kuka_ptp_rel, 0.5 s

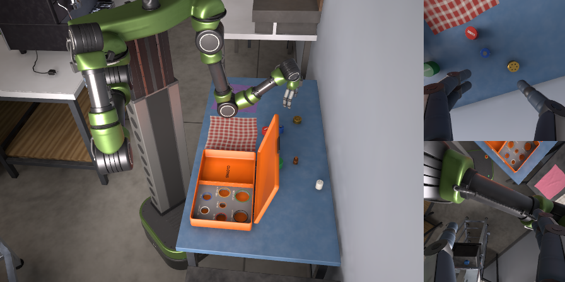R joints 28 79 128 20 115 -14, 235 -341 661, 0 0 -100, 100 0 0, 126, tips 0 -75 146, 12 74 147, -12 74 147. L joints 50 5 127 -35 -105 -138, 283 557 198, 0 0 -100, -33 94 0, 79, tips 0 49 145, 12 -48 147, -12 -48 147. Torso joints 673. Base. Camera 1193 -591 1334, -58 41 -70, 61 79 -5

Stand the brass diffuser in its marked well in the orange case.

R: PTP_REL {A1 -0.06, A2 0.01, A3 0.00, A4 -0.03, A5 -0.02, A6 0.03}
L: PTP_REL {A1 1.58, A2 0.84, A3 -6.24, A4 -1.93, A5 1.77, A6 6.89}
L: GRIP(68.3)
L: SET_thumb({thumb_x 0.0, thumb_y -5.8, thumb_z 1.0})
L: SET_index({index_x 0.0, index_y 5.0, index_z 0.0})
L: SET_middle({middle_x 0.0, middle_y 5.0, middle_z 0.0})
